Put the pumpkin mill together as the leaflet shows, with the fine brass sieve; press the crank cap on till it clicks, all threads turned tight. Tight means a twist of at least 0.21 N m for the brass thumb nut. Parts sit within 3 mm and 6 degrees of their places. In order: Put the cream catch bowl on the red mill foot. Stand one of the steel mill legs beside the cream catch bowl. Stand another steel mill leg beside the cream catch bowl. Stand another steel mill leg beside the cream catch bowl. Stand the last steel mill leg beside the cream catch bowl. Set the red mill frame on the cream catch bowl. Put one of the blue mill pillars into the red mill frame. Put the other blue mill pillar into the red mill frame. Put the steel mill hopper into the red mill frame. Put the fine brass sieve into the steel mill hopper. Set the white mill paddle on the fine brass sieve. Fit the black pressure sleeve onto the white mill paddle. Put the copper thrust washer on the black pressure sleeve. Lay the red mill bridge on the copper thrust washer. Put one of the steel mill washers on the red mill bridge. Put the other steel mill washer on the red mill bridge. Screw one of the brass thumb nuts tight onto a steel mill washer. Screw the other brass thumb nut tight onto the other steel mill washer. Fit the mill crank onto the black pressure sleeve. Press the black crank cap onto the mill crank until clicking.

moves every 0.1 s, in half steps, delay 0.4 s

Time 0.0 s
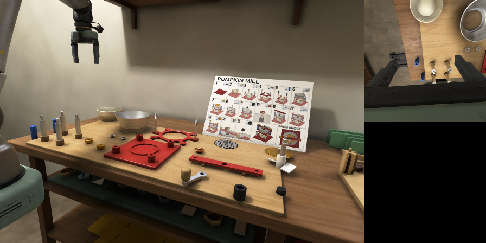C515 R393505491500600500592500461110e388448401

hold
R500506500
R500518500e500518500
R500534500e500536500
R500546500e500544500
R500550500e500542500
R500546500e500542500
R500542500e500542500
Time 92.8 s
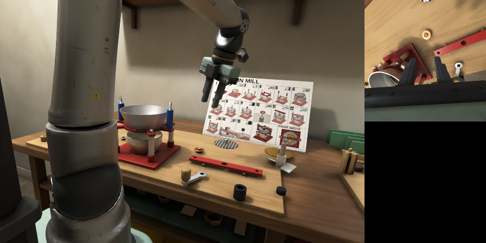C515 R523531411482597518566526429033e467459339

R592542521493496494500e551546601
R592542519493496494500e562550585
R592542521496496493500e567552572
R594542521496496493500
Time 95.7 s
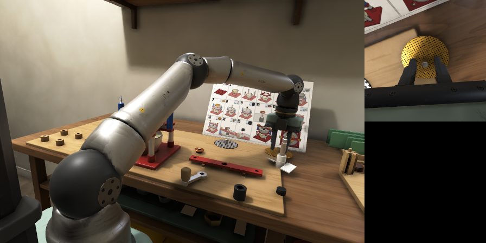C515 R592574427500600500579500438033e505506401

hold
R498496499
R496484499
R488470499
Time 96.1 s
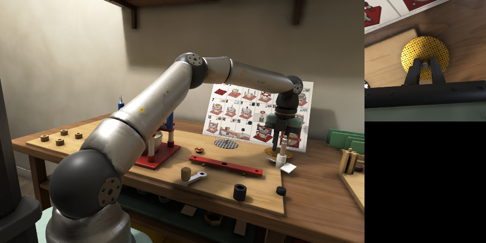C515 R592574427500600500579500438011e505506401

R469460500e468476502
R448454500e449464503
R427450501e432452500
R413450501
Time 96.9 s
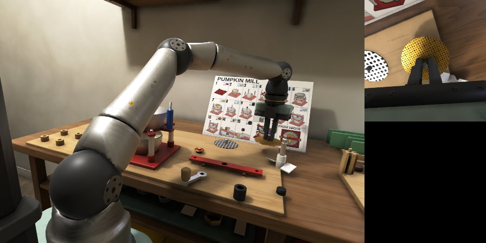C515 R578562427501600501579500438011e493497401

R402458511e421464472
R402458511e425464463
R401456506e429466456
R401456506
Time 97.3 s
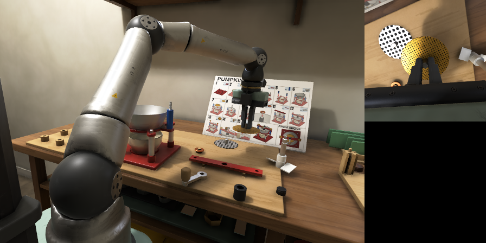C515 R557552428501600501579500438011e475485396

R401458506
R399458504
R399460499e444476441
R400462494e445480442
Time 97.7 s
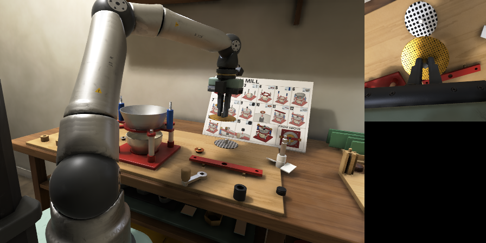C515 R535543430501600501579500438011e457477388

R399466491e446484438
R398470485e447488436
R397478476e440496438
R399488468e430506446
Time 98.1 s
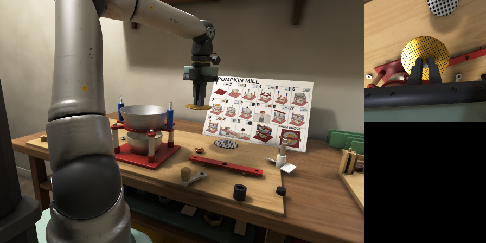C515 R513534430501600501579500438011e444470374

R404504465
R415520462
R433536463
R450550470
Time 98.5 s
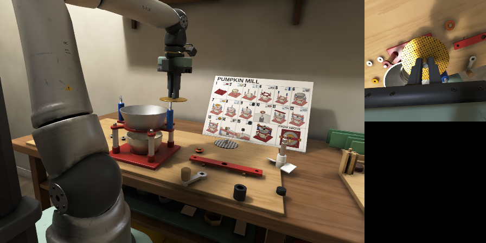C515 R491529425501600501579500438011e431467360

R470556479
R485552488
R495540496
R498528499
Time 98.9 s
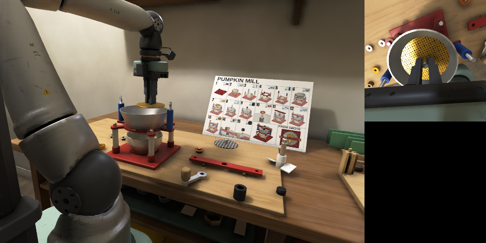C515 R474535417501600500579500438011e415472350

R500516500
R500504500
hold
hold
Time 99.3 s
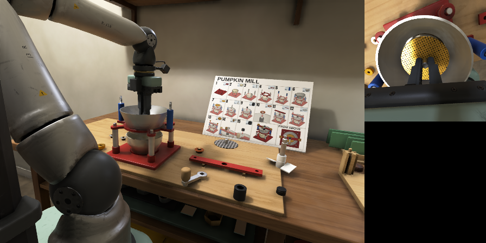C515 R471545415500600500579500438011e411474348

hold
R500504500
R499508502499500502500
R499510502
R500508500
R498508499
R498510499
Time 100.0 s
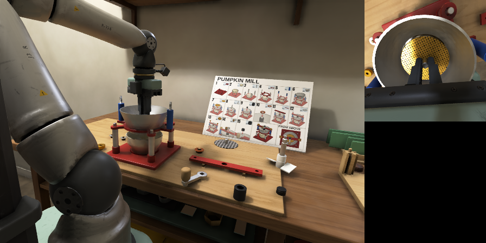C515 R471547415501600500579500438011e411474348

R500510500
R502508501
R500508500
R500508500
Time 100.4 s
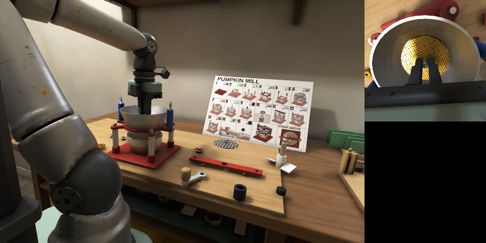C515 R471549415500600500579500438011e411474349

R500508500
R500508500
hold
R500502500
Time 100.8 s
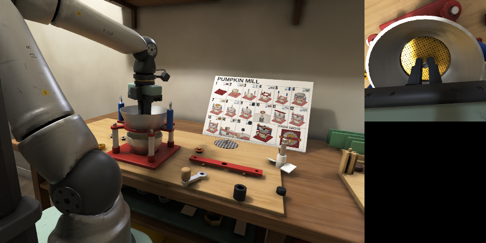C515 R471551415500600500579500438011e411474350

hold
hold
R500502500500500500515
hold
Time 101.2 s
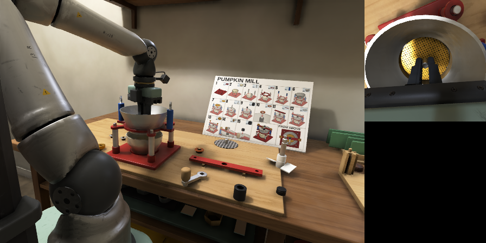C515 R471553415500600500579500438011e411474350

hold
hold
R500490500
R500476500
R502458499500500500509
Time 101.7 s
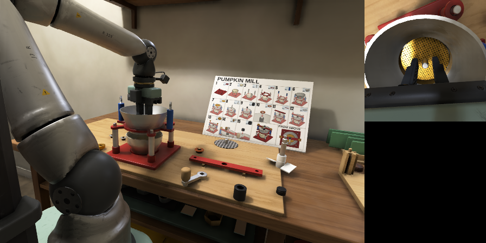C515 R471553415500600500579500438026e411474350

R506440500
R520430503
R540422505
R561424504
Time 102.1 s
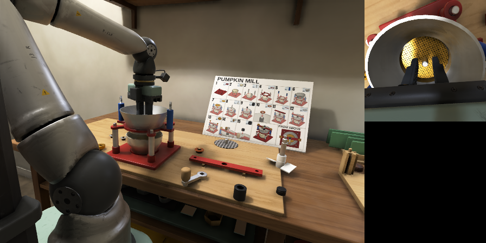C515 R471550415500600500579500438026e411474349

R576436502
R589450499
R597466495
R602480492e590472506
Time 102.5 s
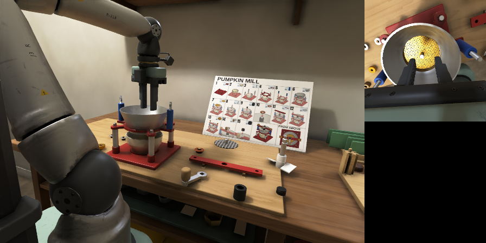C515 R475535416500600500579500438035e414472349

R605494489
R595502486
R576508488
R565512489e574488479
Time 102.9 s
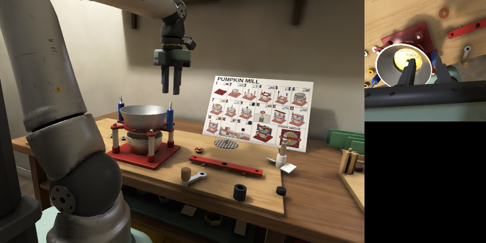C515 R494524416500600500579500438035e430466353

R561512488e560494492
R566512487e524506535
R565516489e502516569
R575522485e511520573
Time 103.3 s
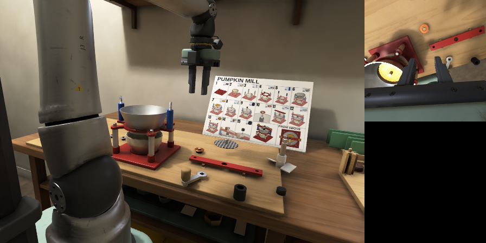C515 R515523413499600500579500438035e448461352

R586526480
R595528478
R599528477
R600530475
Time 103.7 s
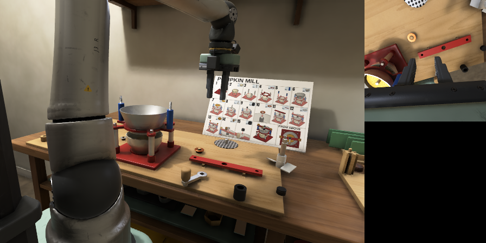C515 R529527410500600500579500438035e456462358

R599530477
R597528479
R588526481
R577524484
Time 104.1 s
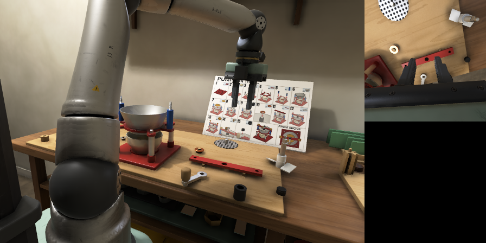C515 R549533406499600500579500438035e466468373

R561524488
R544524491
R522524496e519518514
R509520498e505510512
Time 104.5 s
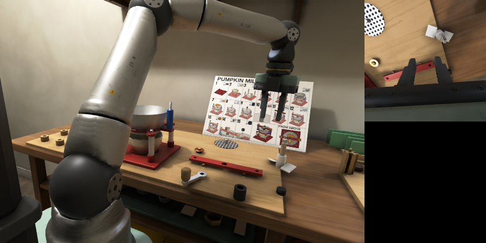C515 R570539401499600500579501438035e482476382

R502510501
hold
hold
hold
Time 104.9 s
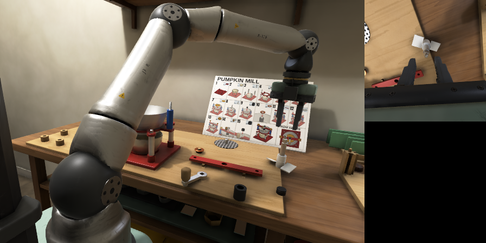C515 R580544399499600500579500438035e491481385

R500514500
R500530500498498499500
R501542498
R501548498500500500500
